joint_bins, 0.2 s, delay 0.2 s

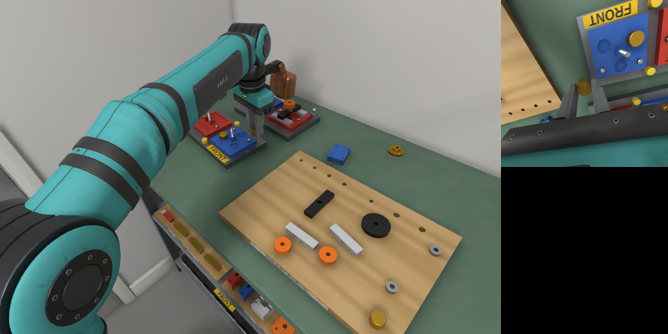R joints -33 18 75 -1 87 31, 717 419 96, 0 -1 -100, -2 100 -1, 24. Camera 359 -126 560, 38 63 -68, 81 -58 -8

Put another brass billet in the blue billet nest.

124 132 128 128 124 130 0
